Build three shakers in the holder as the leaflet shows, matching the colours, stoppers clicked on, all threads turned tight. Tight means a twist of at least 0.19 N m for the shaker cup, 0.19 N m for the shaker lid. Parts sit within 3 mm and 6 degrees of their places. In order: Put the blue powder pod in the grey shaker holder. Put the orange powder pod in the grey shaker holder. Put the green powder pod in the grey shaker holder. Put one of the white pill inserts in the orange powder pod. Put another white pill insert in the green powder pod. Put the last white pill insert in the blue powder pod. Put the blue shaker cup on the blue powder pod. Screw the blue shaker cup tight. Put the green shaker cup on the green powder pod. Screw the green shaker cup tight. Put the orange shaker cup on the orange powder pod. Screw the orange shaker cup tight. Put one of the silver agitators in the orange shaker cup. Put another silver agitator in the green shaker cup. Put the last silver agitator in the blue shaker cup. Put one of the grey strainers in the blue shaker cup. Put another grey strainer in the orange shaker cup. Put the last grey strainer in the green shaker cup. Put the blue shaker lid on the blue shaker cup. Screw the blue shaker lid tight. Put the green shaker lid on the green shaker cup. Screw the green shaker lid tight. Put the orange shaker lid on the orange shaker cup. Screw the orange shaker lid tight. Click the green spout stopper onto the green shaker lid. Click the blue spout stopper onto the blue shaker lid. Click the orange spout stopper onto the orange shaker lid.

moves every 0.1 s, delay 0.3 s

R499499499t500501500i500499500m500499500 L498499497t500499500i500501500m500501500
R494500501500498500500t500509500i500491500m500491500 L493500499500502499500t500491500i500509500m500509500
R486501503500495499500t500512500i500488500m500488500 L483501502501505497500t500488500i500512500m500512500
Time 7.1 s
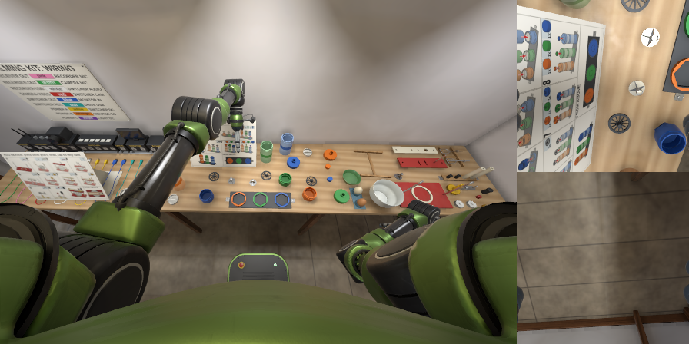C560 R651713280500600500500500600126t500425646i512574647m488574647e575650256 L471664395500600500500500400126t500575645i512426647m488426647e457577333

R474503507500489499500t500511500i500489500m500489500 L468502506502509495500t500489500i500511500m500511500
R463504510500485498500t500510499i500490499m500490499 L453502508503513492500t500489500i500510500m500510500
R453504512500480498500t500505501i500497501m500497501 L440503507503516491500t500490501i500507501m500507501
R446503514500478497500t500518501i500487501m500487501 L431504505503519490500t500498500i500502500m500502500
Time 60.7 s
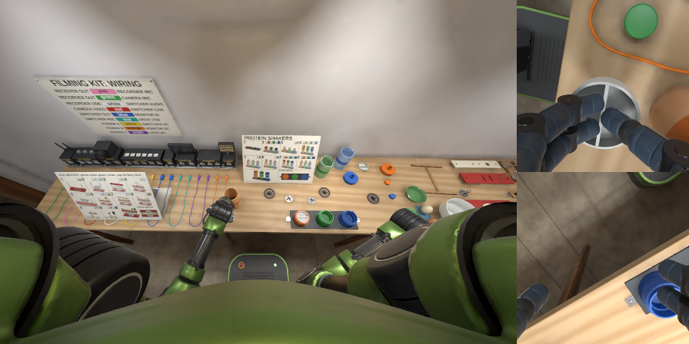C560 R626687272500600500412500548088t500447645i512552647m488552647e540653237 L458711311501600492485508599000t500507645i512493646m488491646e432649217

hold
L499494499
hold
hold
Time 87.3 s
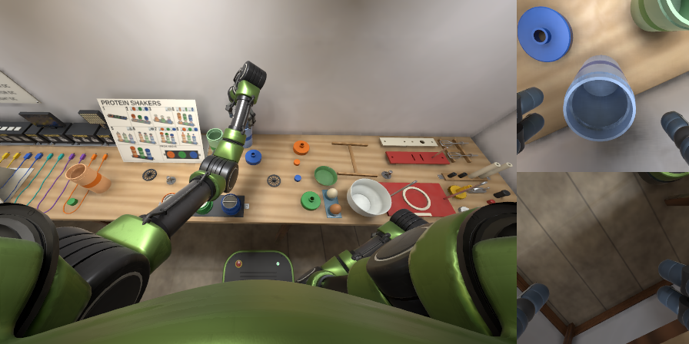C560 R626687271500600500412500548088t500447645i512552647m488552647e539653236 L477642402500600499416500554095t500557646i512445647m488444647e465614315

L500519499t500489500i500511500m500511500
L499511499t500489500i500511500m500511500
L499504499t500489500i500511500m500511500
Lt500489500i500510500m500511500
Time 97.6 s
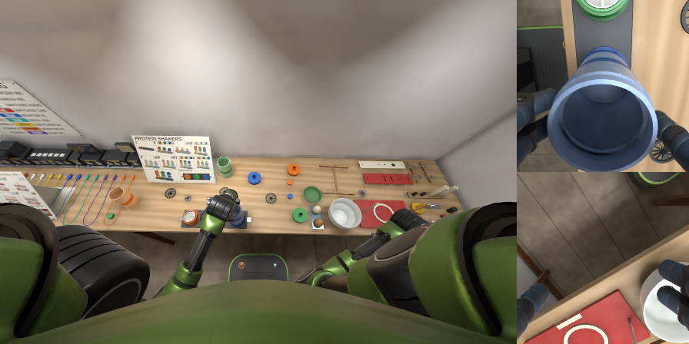C560 R626687272500600500412500548088t500447645i512552647m488552647e539653237 L467695312500600500519500598070t500544645i512457647m488457647e429649216

hold
Lt500486499i500511499m500510499
L500501499500499500500t500495500i500504500m500503500
L500501499500498500500t500501500i500499500m500499500
L499501499500494500500t500502500i500498500m500498500
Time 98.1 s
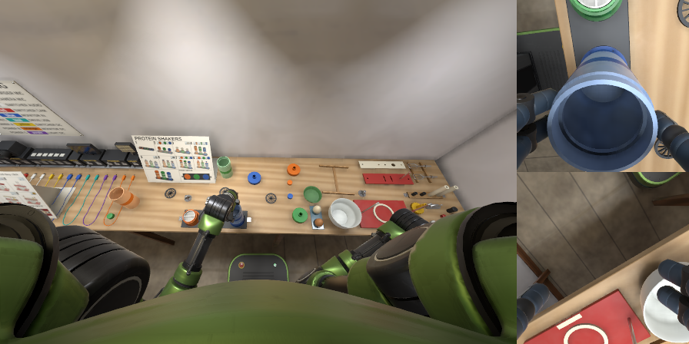C560 R626686271500600500412500548088t500447645i512552647m488552647e539653237 L467695312500600500520500598071t500544645i512457647m488457647e429649216

L499501499500477500500t500503500i500497500m500497500
L499501499500457500500t500504500i500496500m500496500
L500500499500440500500t500506500i500494500m500494500
L500499500501431501500
L501498501501427501500
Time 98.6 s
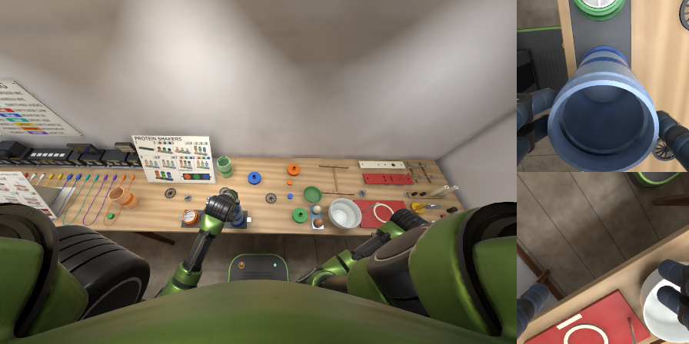C560 R626686271500600500412500548088t500447645i512552647m488552647e540653237 L466695312500600499502501600077t500548645i512454647m488454647e429649218

L501498502501426501500t500501500
L501498502501433501500
L500499501500443501500t500497500i500503500m500503500
L500499500500462501500t500488500i500511500m500512500
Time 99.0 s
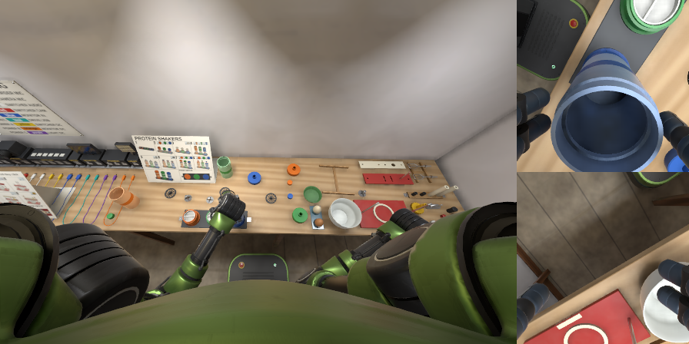C560 R626686271500600500412500548088t500447645i512552647m488552647e540653237 L467695312501600499441501581086t500553645i512449647m488450647e431652228

Lt500488500i500512500
L499500499499493501500t500493500i500506500m500505500
L499499498499502500500t500498500i500500499m500501500
L499500498499520500500t500491500i500505500m500506500
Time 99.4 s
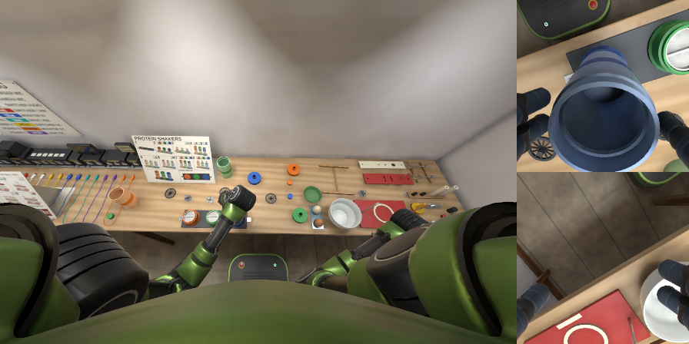C560 R626687271500600500412500548088t500447645i512552647m488552647e539653236 L467695312500600501407500536074t500547646i512455647m488455647e435653235

L499500498500541500500t500484498i500511499m500511499
L499500499500557500500m500512499
L499500498500566500500t500482498i500515499m500515499
L499500498501569499500
